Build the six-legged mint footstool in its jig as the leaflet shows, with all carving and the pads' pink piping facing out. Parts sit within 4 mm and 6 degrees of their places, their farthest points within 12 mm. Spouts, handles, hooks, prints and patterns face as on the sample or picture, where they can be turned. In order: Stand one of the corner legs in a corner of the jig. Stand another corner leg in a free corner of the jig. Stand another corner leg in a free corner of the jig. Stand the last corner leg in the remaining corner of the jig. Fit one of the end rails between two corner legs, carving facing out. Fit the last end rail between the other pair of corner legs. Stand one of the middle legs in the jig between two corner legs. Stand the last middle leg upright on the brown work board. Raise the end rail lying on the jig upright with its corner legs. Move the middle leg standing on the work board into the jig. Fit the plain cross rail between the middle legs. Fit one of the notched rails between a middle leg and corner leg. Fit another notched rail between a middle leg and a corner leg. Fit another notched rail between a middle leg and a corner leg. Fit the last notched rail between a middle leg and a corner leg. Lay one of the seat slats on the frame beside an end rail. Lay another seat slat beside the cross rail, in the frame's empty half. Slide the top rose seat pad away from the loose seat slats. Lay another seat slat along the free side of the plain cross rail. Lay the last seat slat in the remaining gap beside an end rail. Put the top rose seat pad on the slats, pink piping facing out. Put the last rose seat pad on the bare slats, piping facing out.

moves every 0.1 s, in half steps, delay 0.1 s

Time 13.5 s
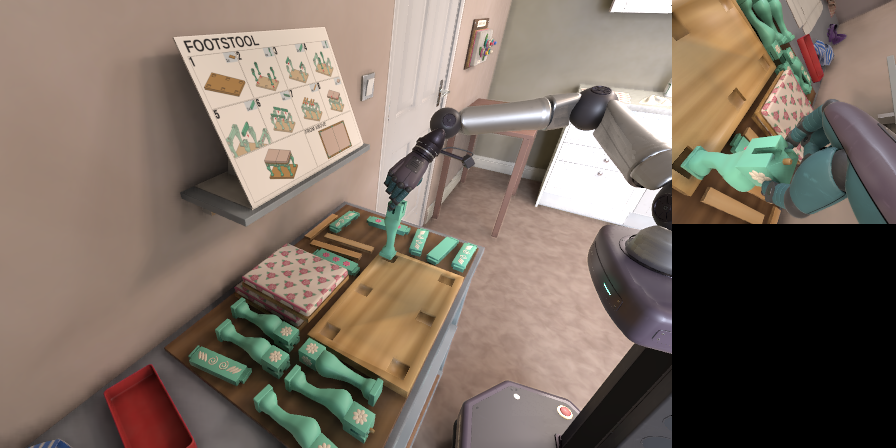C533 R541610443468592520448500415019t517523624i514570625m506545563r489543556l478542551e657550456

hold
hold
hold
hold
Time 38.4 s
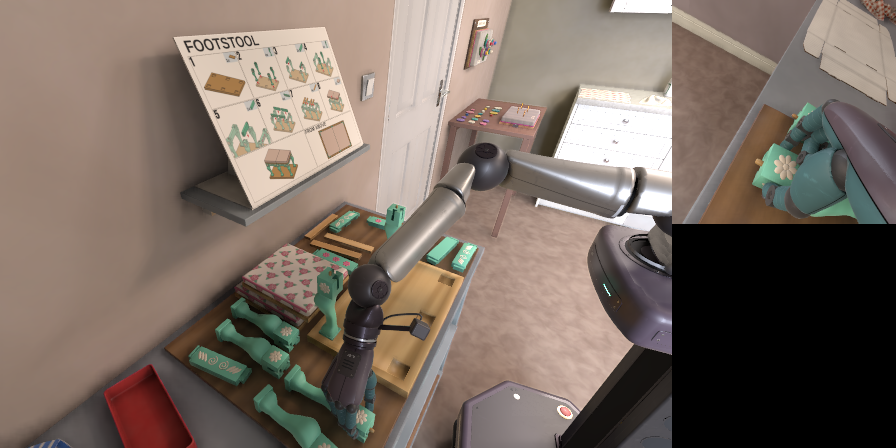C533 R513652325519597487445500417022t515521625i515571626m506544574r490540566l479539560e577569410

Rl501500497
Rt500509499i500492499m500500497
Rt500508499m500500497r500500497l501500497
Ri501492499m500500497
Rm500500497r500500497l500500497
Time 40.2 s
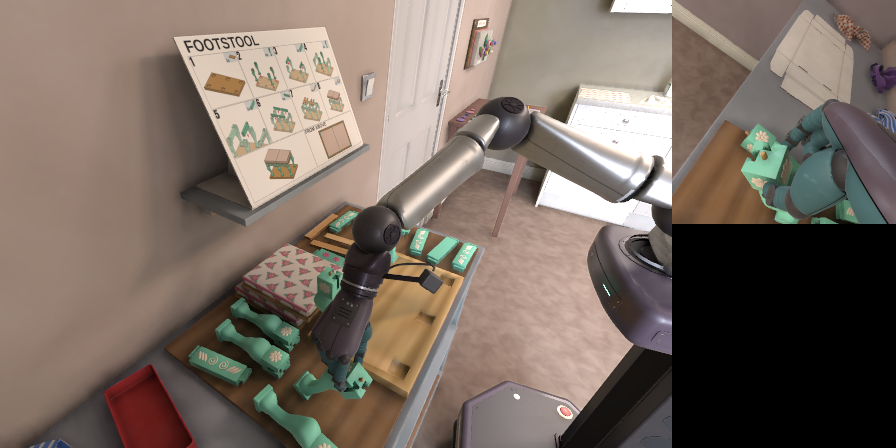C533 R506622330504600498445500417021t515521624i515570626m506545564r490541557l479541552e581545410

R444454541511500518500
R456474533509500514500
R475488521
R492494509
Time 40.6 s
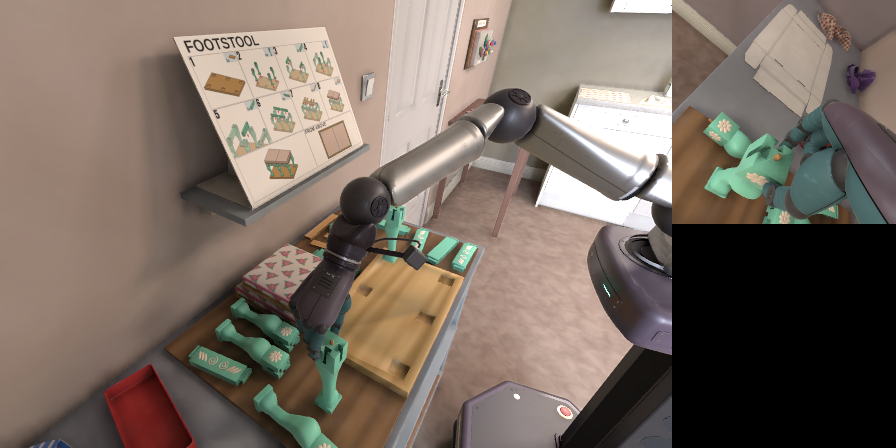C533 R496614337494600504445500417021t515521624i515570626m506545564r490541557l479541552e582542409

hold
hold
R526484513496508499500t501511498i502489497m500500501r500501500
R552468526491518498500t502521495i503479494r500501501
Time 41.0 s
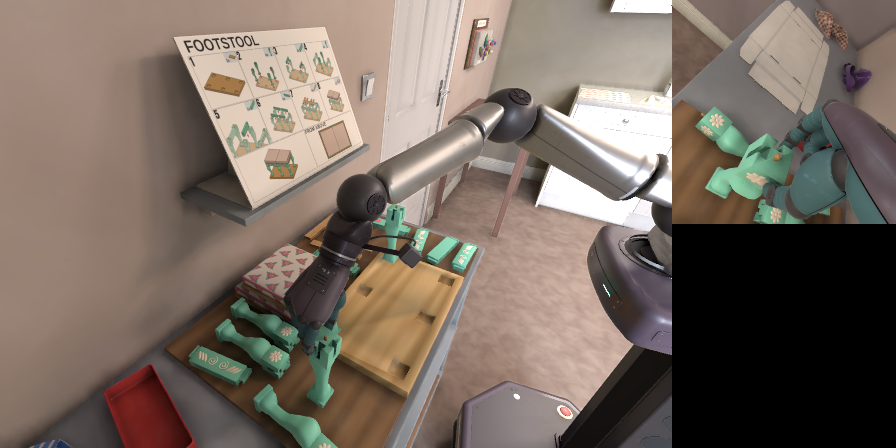C533 R494613338493600505445501417021t515521624i515570626m506545564r490541557l479541552e582542409

R578450542487530496500t503533489i505469488r500501500
R593444552486538495500t504535488i505468487m500500499l500501499
R600444559486542495500i502467486r499501498
R602446563488546495500t507533489m500500498e613394528
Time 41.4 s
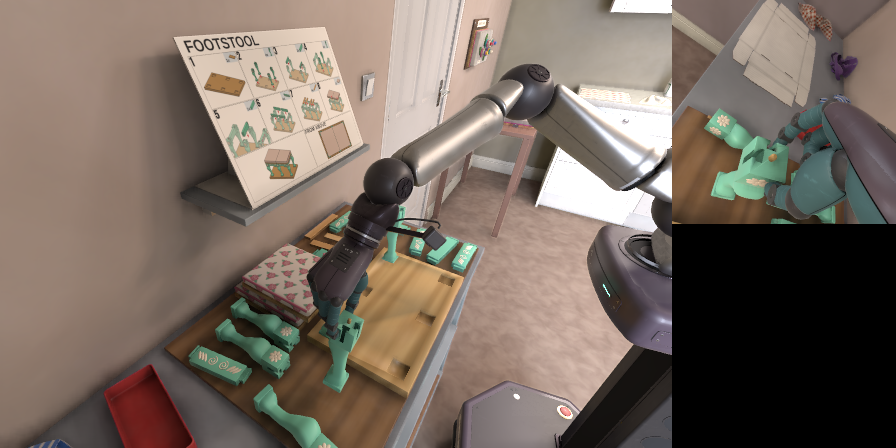C533 R504606343495600500433497426019t512523624i523569626m506545565r490542558l479541552e592531416

R601450568488546495500t507534488i506468487e618394510
R598452571491548495500t505534488r500500499e622396495
R595456576493548496500e624398478
R593462579496548496500
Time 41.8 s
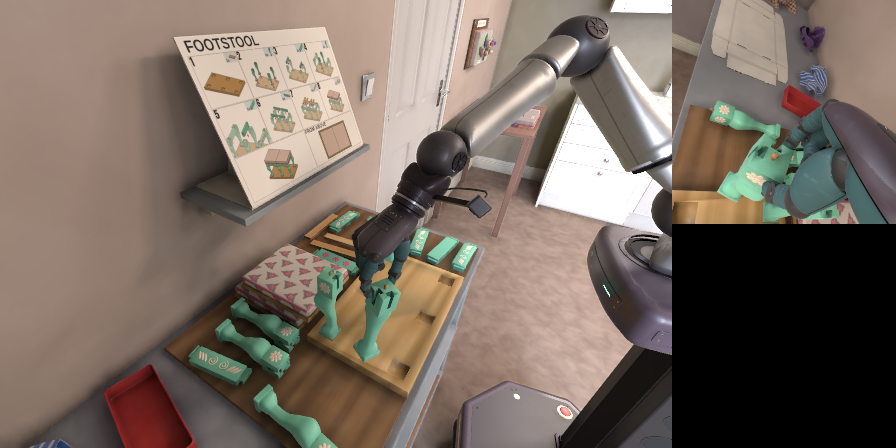C533 R521598355497600494416494447020t517522624i514569625m506545563r489543556l478542551e612512419

R591468584496548496500
R592476589497548494500
R592484595498548496500
R591492599498548496500
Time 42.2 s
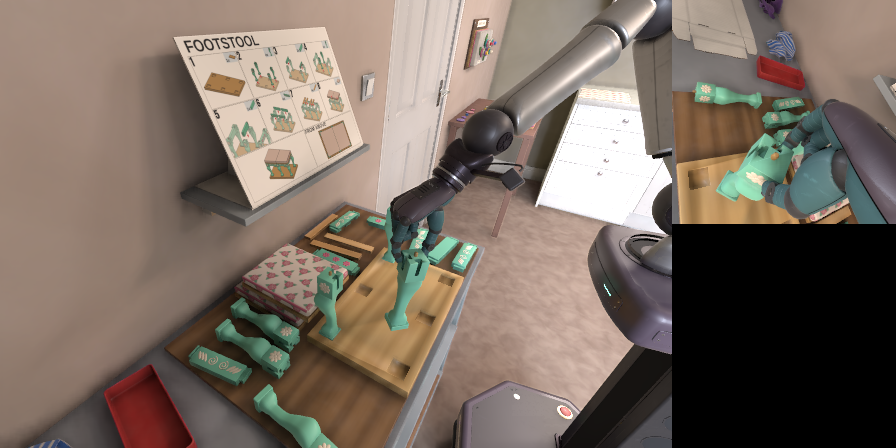C533 R536592369497600492404495473020t517522624i514569625m506545563r490543556l478542551e634496413

R591502602500546494500
R588510605500546494500t502534488
R588520605498544496500
R588526605498542496500
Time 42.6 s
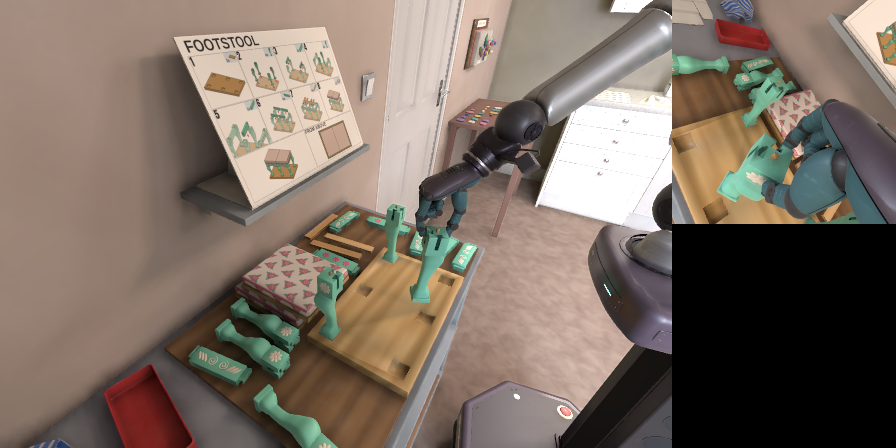C533 R551592386497600492400497501020t516522624i514569625m506545563r490543556l478542551e651489403

R588534605497540497500
R587538604497540497500
R585546600497542500500
R582550594497542500500
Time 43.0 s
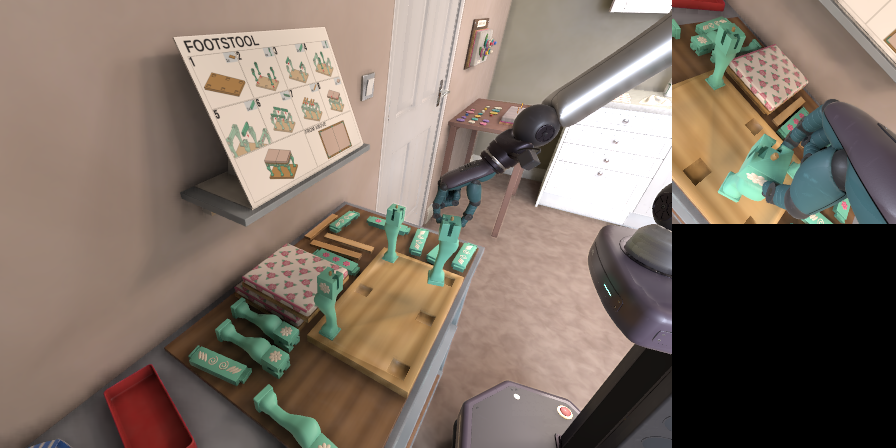C533 R565597405497600491403499525020t516522624i514569625m506545563r490543556l478542551e660487398

R571550579496538502500
R555546561497534503500
R537538539497526503500
R521528522499518501500
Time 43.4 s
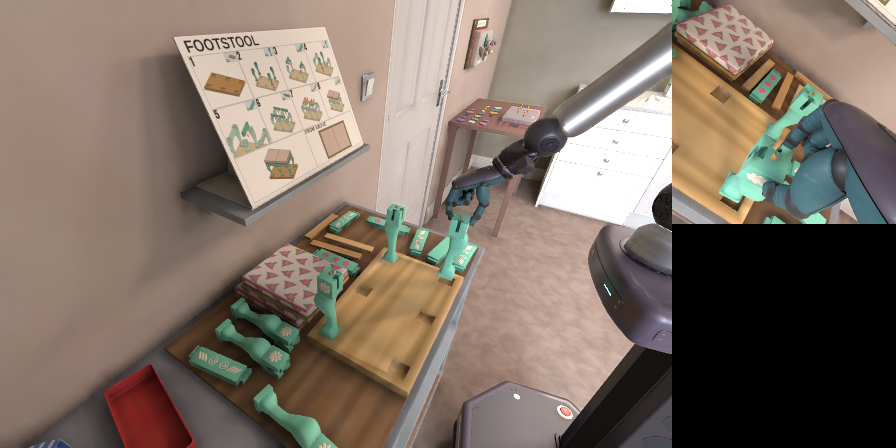C533 R577606419494599490412499547020t516522624i514569625m506545563r490543556l478542551e659487397

R510516509500510500500
hold
hold
Rt502534488
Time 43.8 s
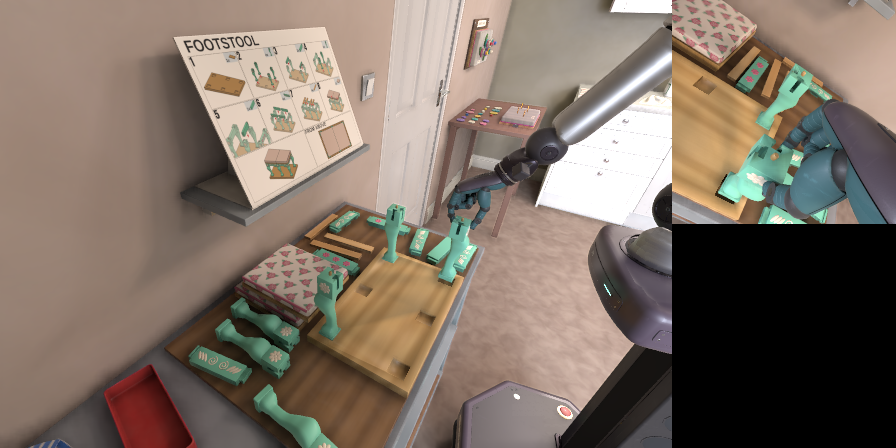C533 R580610422492599490416499554020t516522624i514569625m506545563r490543556l478542551e654486396

hold
hold
hold
hold
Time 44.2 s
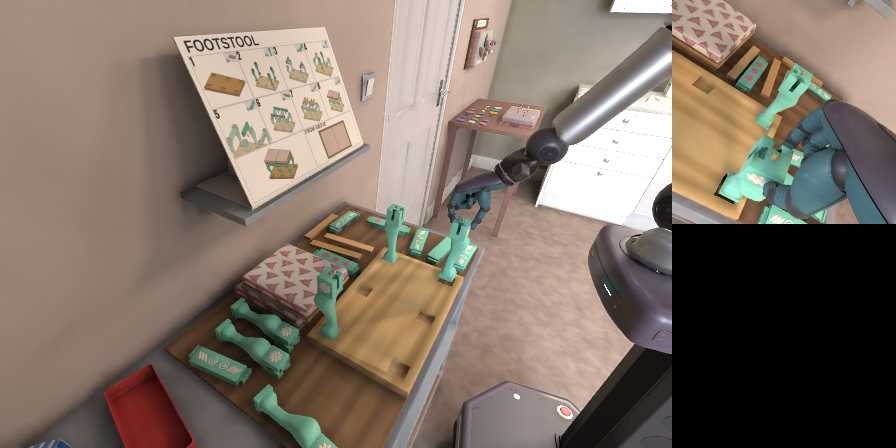C533 R580610422492599490416499554020t515523624i515569625m506545563r490543556l478542551e654486395

R501500499
hold
hold
R500500500
hold
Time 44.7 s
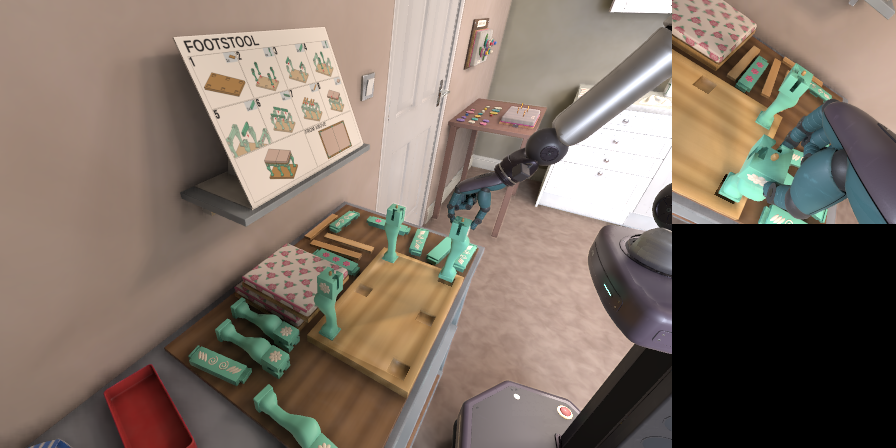C533 R580610422492599490416499554020t515523624i515569625m506545563r490543556l478542551e654486395

hold
hold
R501506496
R501512493
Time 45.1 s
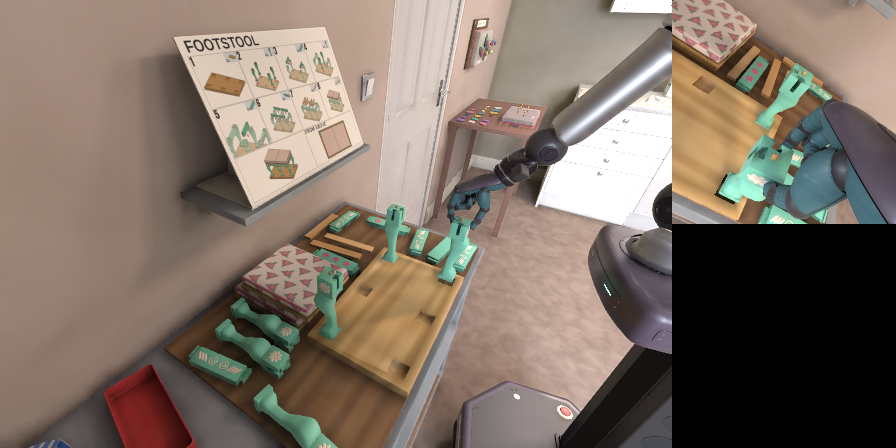C533 R580610422492599490416499554020t515523624i515569625m506545563r490543556l478542551e653486395

R501518490
R501518496
R501518499
R503518500
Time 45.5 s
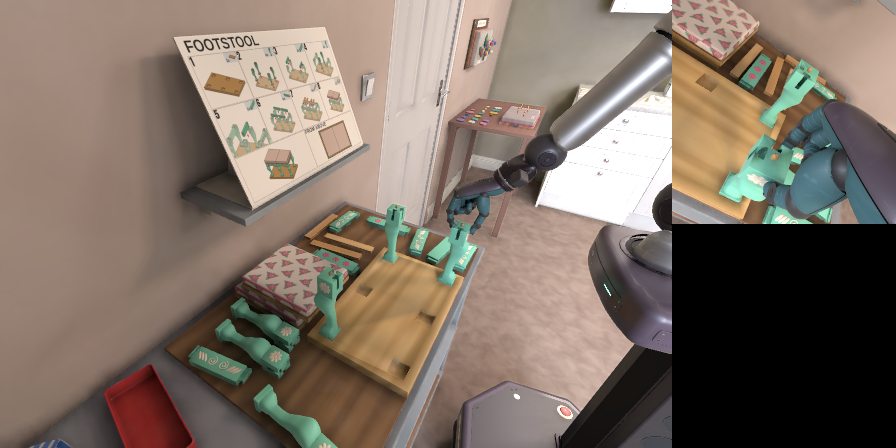C533 R580613421492599490416499554020t515523624i515569625m506545563r490543556l478542551e650486396

hold
hold
R501502499
hold
hold
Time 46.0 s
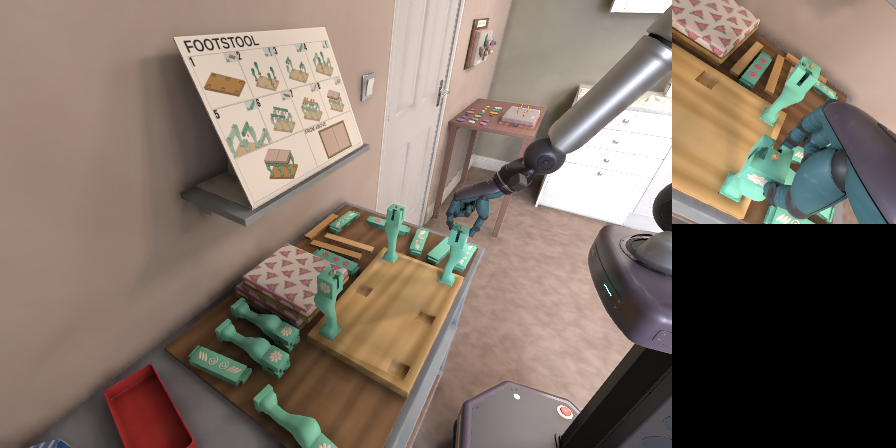C533 R580615421492599490416499554019t515523624i515569625m506545563r490543556l478542551e648487397

hold
Rt501518496i503483496
Rt500499500i500499500
Rt500498500i500502500
Rt500496500i500504500
Rt500492500i500509500m500499503r500499502l500499502
Ri500510500m500499506r500500504l500499504
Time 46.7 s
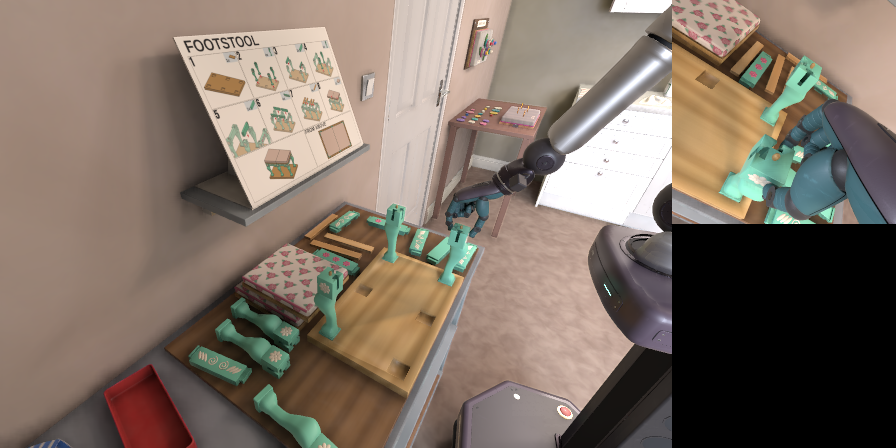C533 R580615421492599490416499554024t514520624i515572625m506545563r490543556l478542551e647487397

Rt500496500i500505500r500499503l500499503
Rm500500506r500498506l501499505
Rm500500506r500498505
Ri500499500l501499504
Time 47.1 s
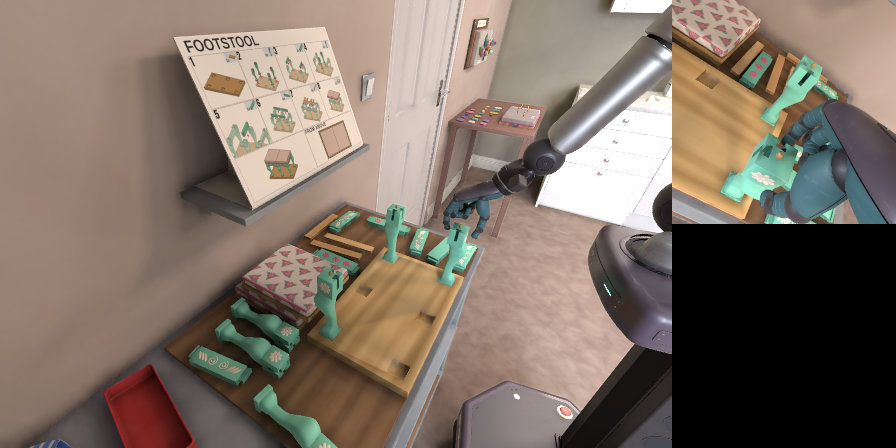C533 R580615421492599490416499554033t514514624i515580625m506544569r490541560l478540555e647487398

Rr500500502
Rr500500502
Rl500500501
hold
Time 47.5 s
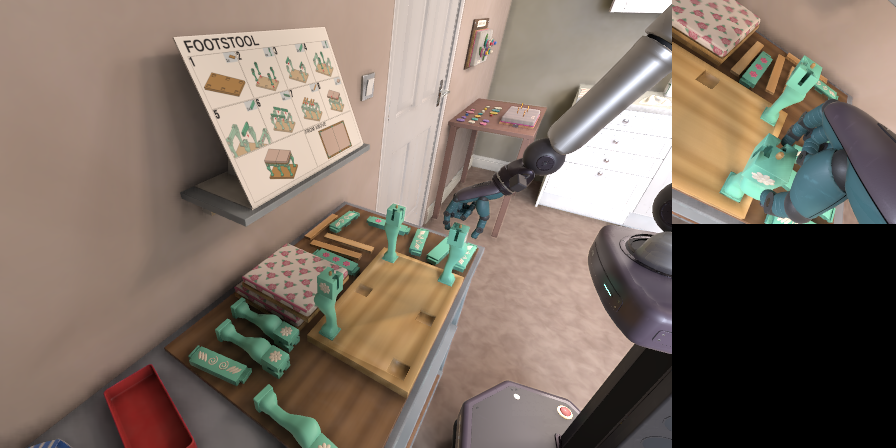C533 R580615421492599490416499554033t514514624i515579625m506544574r490540565l479539559e647487398

hold
hold
R501484501
R503470503
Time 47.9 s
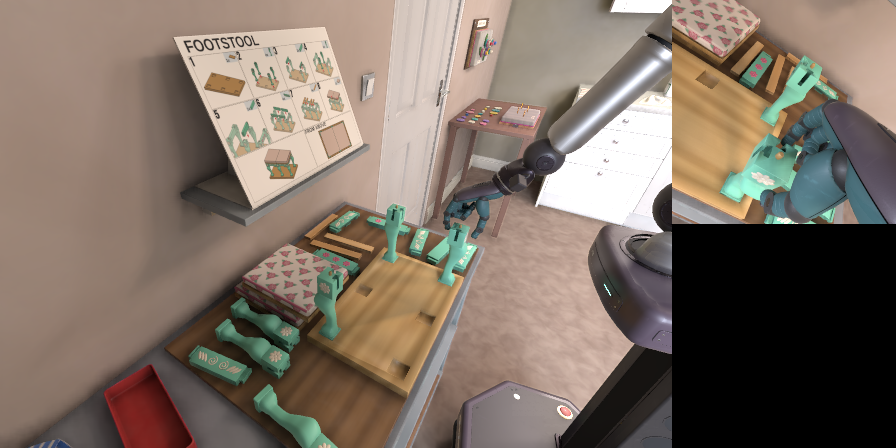C533 R580615421492599490416499554033t514514624i515579625m506544574r490540566l478539560e647487398

R504456504
R507450504
R500454497500496503500t500499500i500502500
R486464482502486510500
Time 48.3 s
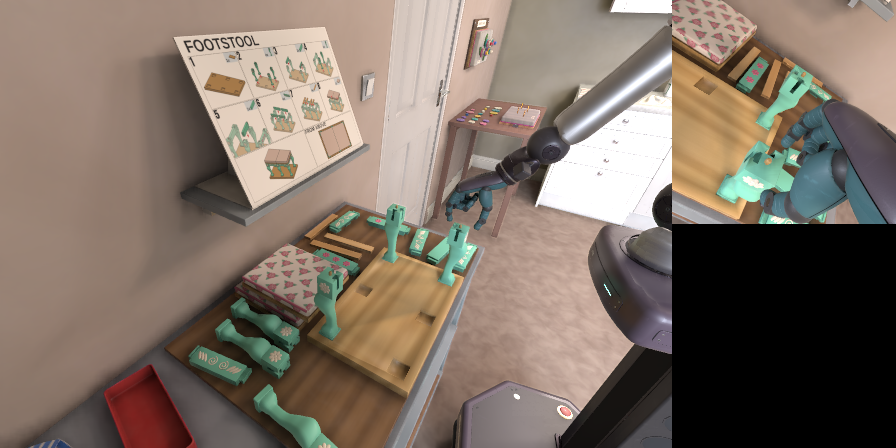C533 R580609421492599490416499554033t514514624i515579625m506544574r490540566l478539560e655486394

R470480462503472514500e528508523
R455496443504462517500e497510533
R443508426504458517500e471512538
R438516414504454517500e452514543
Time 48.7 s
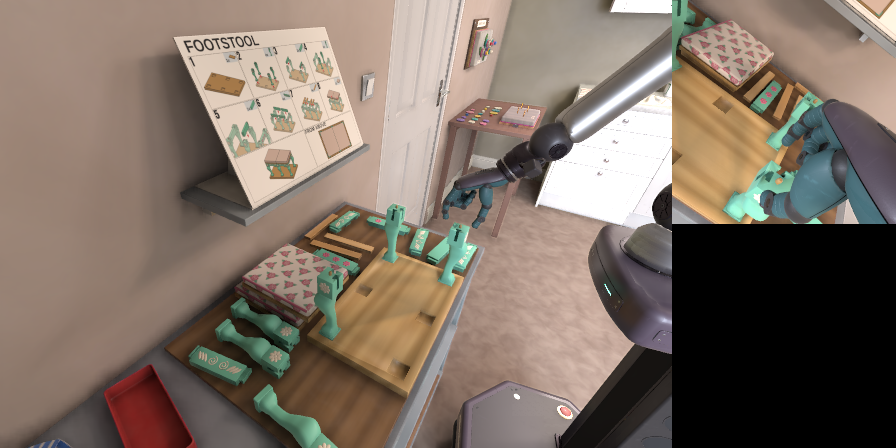C533 R574605415486599490409491540034t514513624i515581625m506544574r490540566l478539560e660487396

R435518408503454514500e440516545
R435520402503454511500e431520546
R433522398505454510500
R433526393503454508500
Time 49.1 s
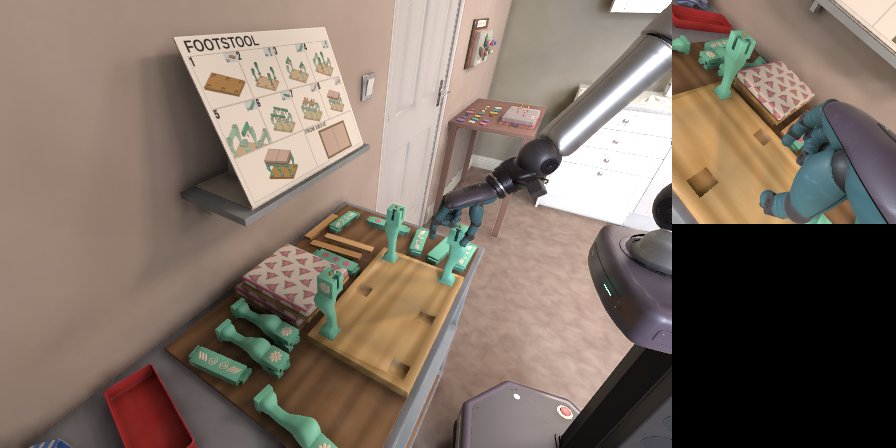C533 R563608399482598488402483514034t514513624i515581625m506544574r490540566l478539560e651489403

R430526390505454507500
R430526387504454504500
R428526386506456503500
R428528386506458503500
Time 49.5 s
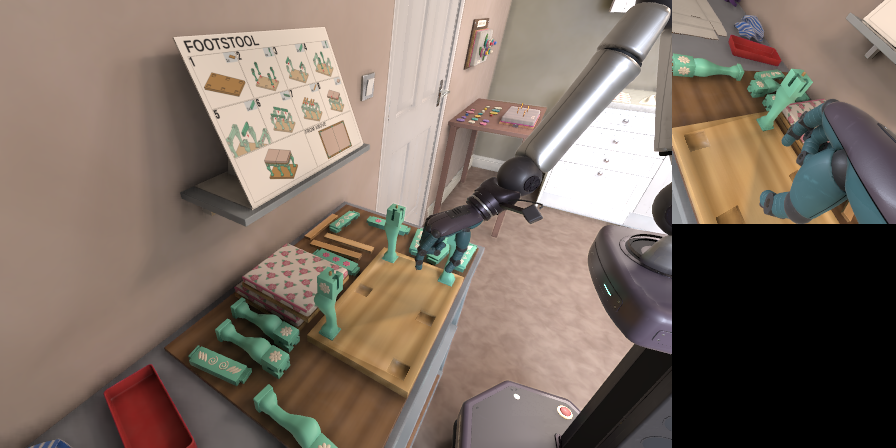C533 R553612382482597486403480490034t514513624i515581625m506544574r490540566l478539560e635494409

R428528386507460501500
R428528386507462501500
R427528387508466500500
R426530389511468499500
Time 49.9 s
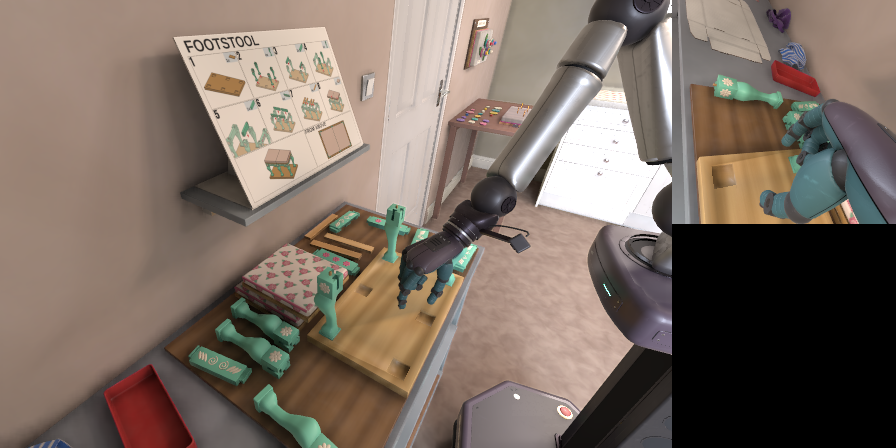C533 R539618360485598485409481463034t514513624i515581625m506544574r490540566l478539560e617500407

R424530390513470498500
R423532392514470499500
R420534395516472501500
R419536396518474501500
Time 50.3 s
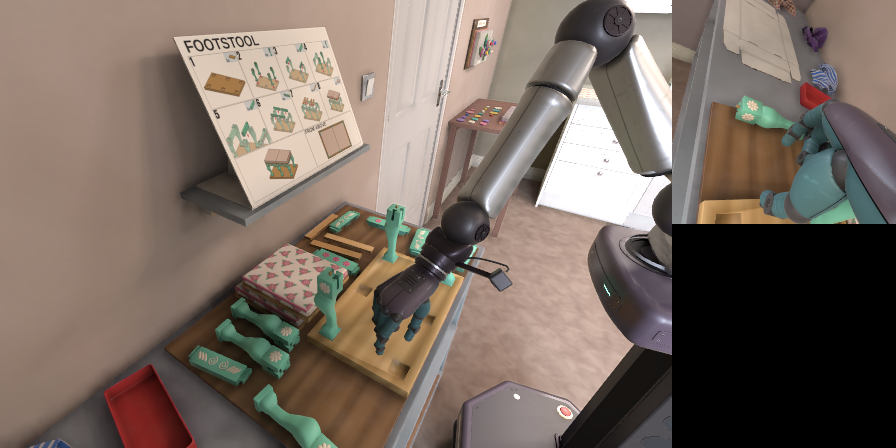C533 R526623341489599491417486446034t514513624i515581625m506544574r490540566l478539560e601508398

R418538400520478502500
R416542402521480503500
R415546406524480506500
R416554415527482509500
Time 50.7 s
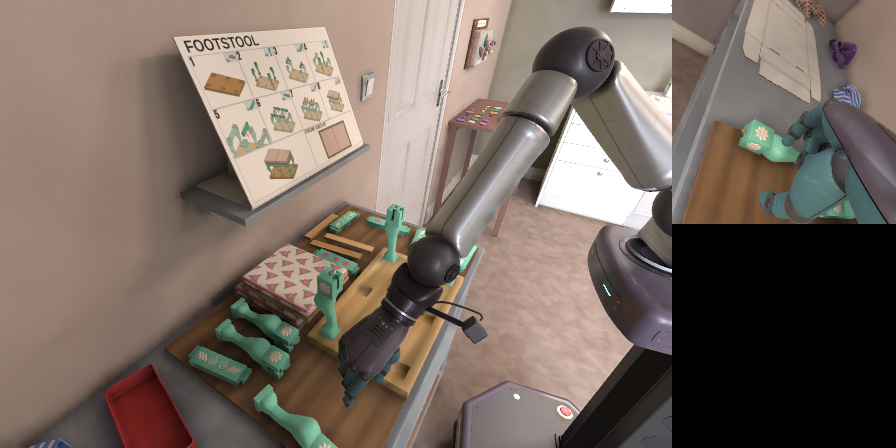C533 R511631324489599501425492434034t514513624i515581625m506544574r490540566l478539560e587517384

R425556428526482510500
R444556446523484513500
R465546468517488511500
R482528484
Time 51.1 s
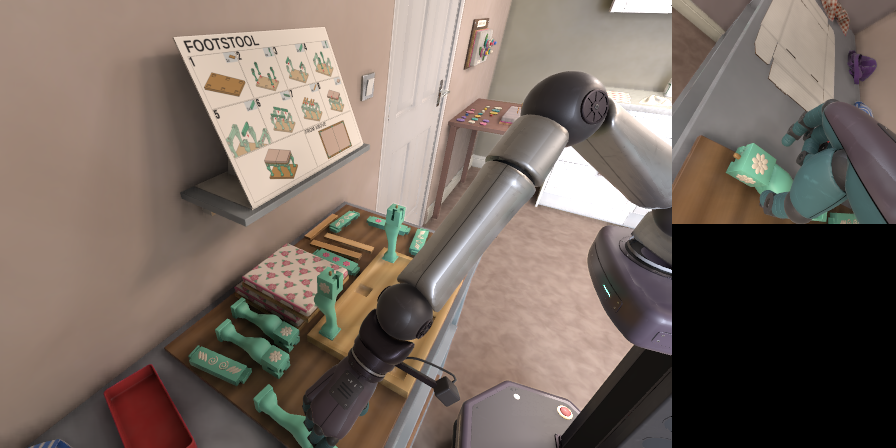C533 R499640313483598514433499426034t514513624i515581625m506544574r490540566l478539560e578529366

R493510496504496504500
R500502500
hold
hold
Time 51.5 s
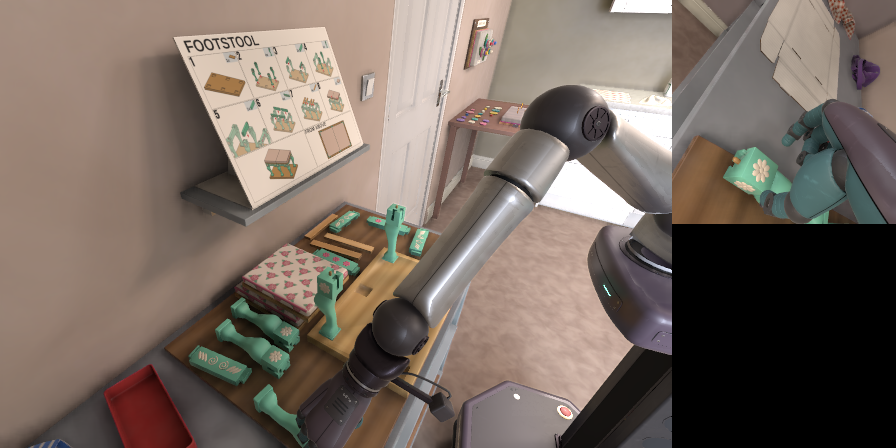C533 R497643311481597517435500424034t514513624i515581625m506544574r490540566l478539560e577532362

hold
R503498503
R504496504
hold
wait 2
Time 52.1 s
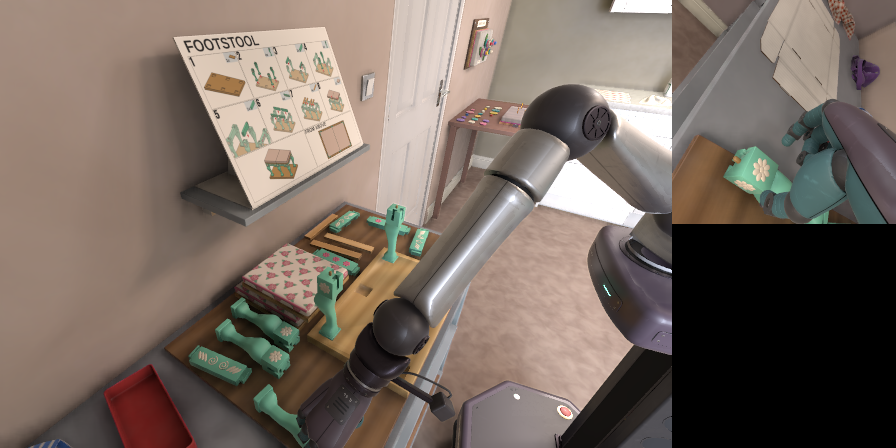C533 R497643311480597517435500424034t514513624i515581625m506544574r490540566l478539560e577532362

R504512501
R507524498
R507534498
R506534500
